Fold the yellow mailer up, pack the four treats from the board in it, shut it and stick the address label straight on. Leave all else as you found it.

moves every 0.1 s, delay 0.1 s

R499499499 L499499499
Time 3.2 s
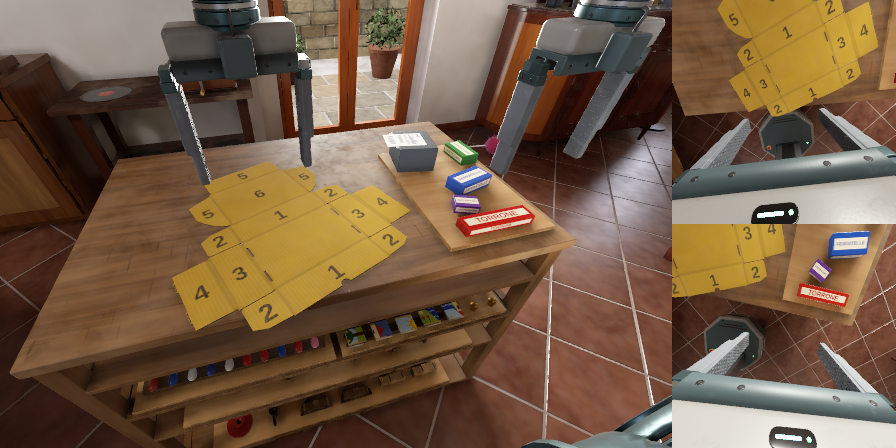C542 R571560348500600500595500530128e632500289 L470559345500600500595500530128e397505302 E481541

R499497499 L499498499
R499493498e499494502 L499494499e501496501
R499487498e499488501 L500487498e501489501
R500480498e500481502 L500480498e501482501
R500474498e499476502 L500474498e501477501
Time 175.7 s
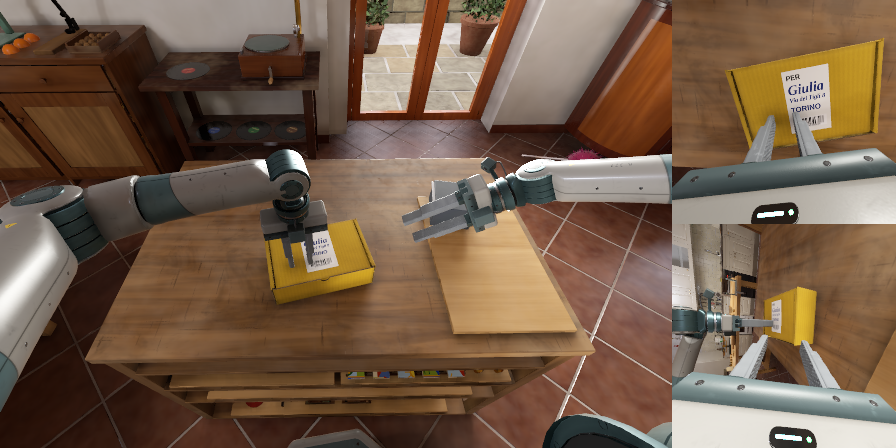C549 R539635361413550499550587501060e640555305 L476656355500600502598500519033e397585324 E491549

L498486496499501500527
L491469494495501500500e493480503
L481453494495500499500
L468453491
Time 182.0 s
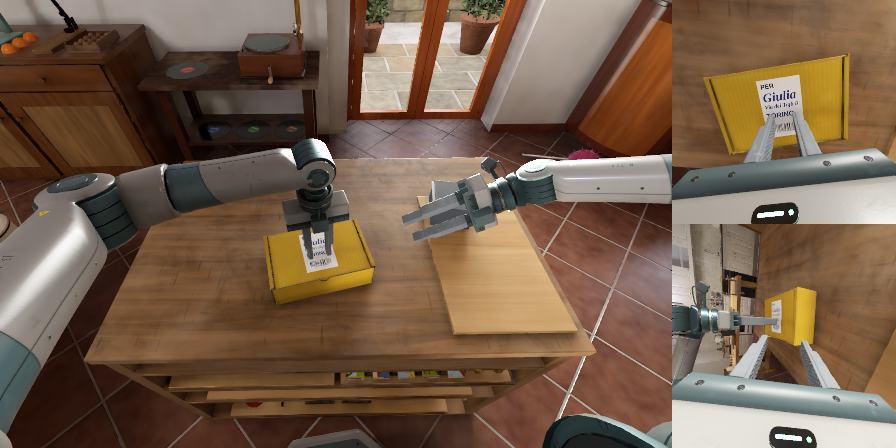C550 R538635360413550499550587501060e640554304 L488654357500600500598500522033e407583327 E491549

L501515491
L500510496500500500500
L500508497505500501500
L500506497509500502500
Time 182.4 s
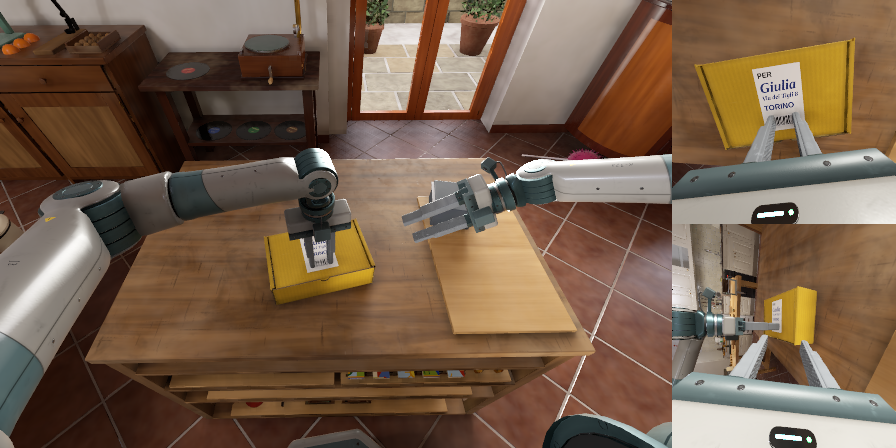C549 R539635360413550499550587501060e640554304 L488656355500600499597500522033e408586327 E491549

L500497497506500501500e499496501
L499486496499500500527
L491469494495500499500
L480454493495500498500
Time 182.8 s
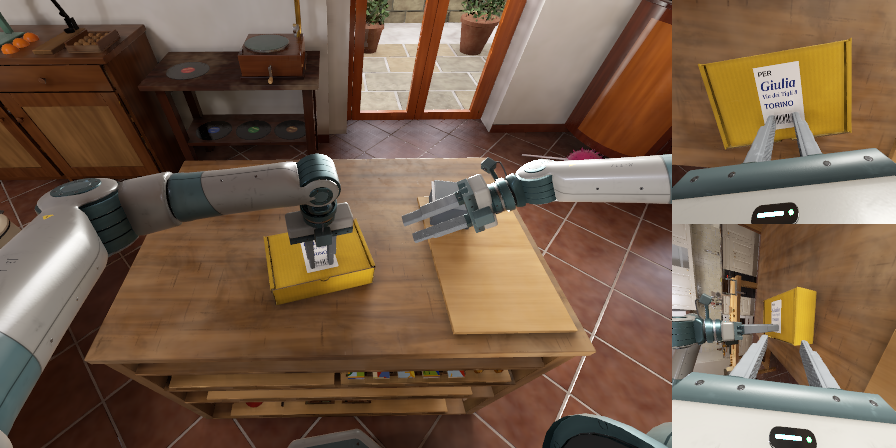C550 R538635360413550499550587501060e640554304 L488654353499600504597500522047e407585327 E491549

L466453489
L455461486498500499500
L446471484e452482484
L442479483e448484479
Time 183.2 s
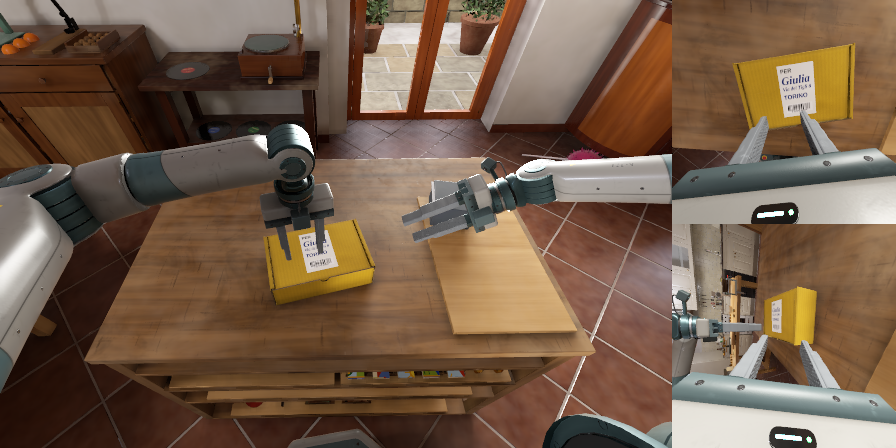C549 R538635360413550499550587501060e640554304 L477641351500600501597499522060e398578326 E491549

L439483483
L439485482
L438485482
L439485482
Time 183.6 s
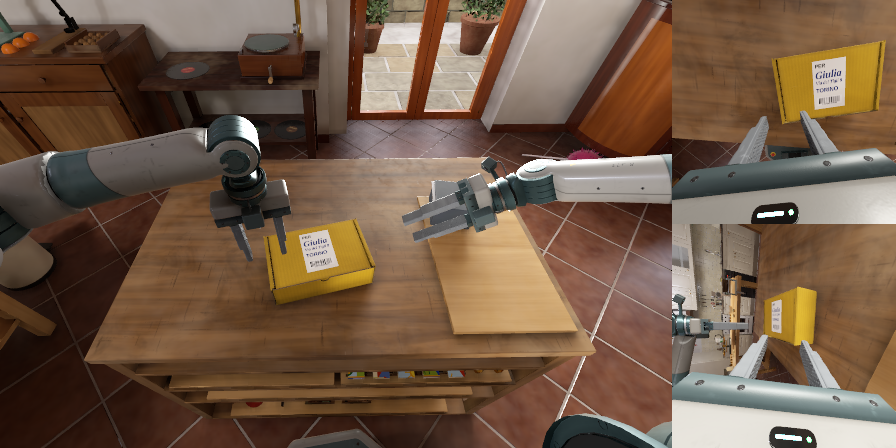C550 R539635360413550499550587501060e640554304 L458635346501600501597499522060e380573318 E491549

L438485482
L442486483
L458490488
L477494493
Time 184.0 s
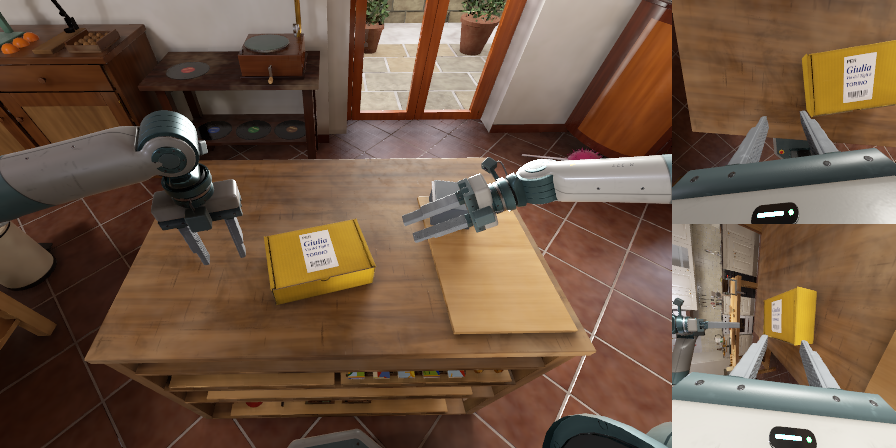C549 R539635360413550499550587501060e641554304 L438630341501600501597499522060e363569307 E491549

hold
hold
L499500499
hold
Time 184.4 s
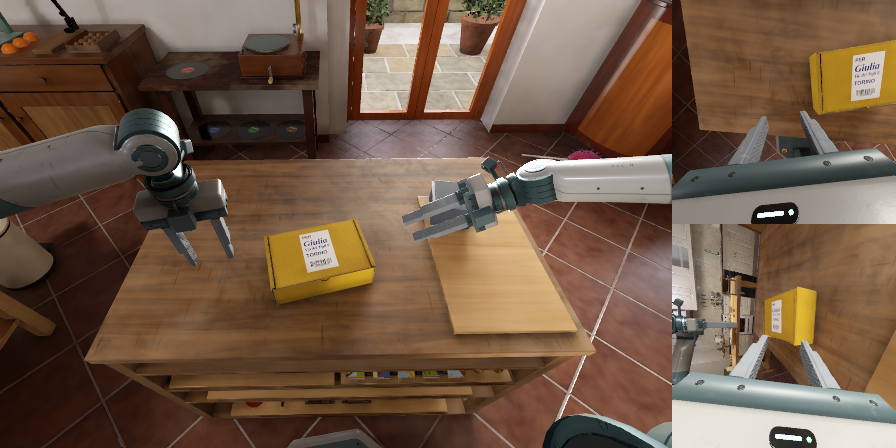C549 R539635360413550499550587501060e640554304 L435629341500600500597500522060e358568303 E491549

hold
hold
hold
hold
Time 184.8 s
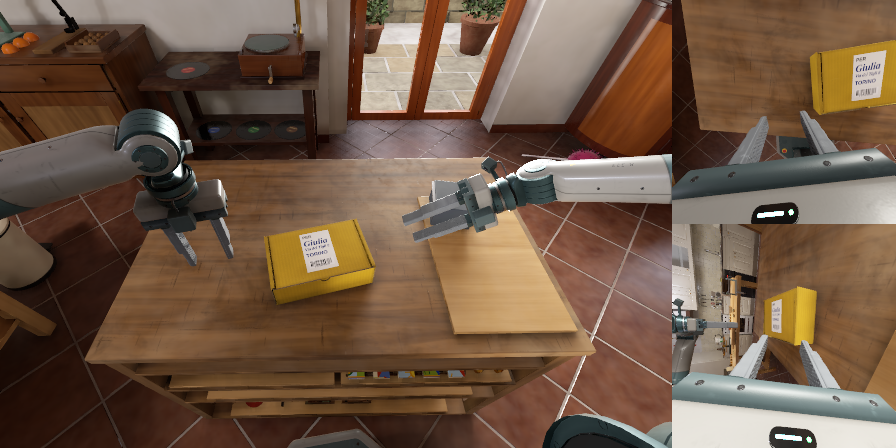C549 R539635360413550499550587501060e641554304 L435629341500600500597500522060e359568303 E491549

hold
hold
hold
hold
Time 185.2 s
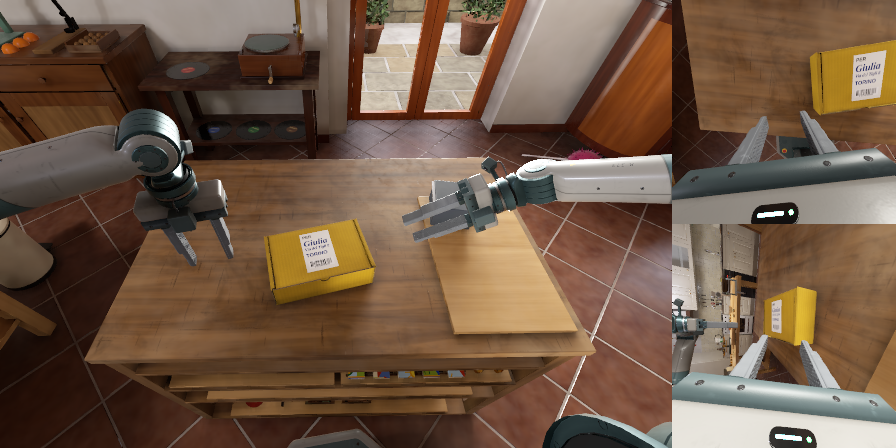C549 R539635360413550499550587501060e641554304 L435629341500600500597500522060e358568303 E491549

done
